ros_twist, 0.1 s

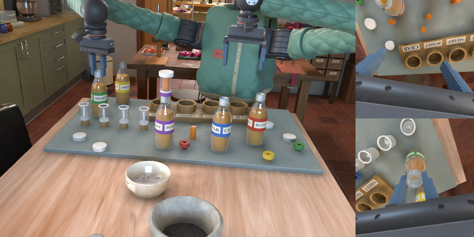R 754 -324 1111, 0 0 -100, 0 -100 0, 28. L 624 158 1178, 0 0 -100, 0 -100 0, 110. Base. Camera 1735 361 1449, -86 -33 -40, -38 93 4

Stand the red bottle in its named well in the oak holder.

right_twist: {linear: {x: -0.066, y: 0.096, z: 0.128}, angular: {x: -0.02, y: 0.02, z: -0.18}}
right_gripper: {position: 0.018}
left_twist: {linear: {x: 0.126, y: 0.114, z: 0.036}, angular: {x: 0.00, y: 0.00, z: 0.00}}
left_gripper: {position: 0.110}
cmd_vel: {linear: {x: 0.000, y: 0.000}, angular: {z: 0.00}}
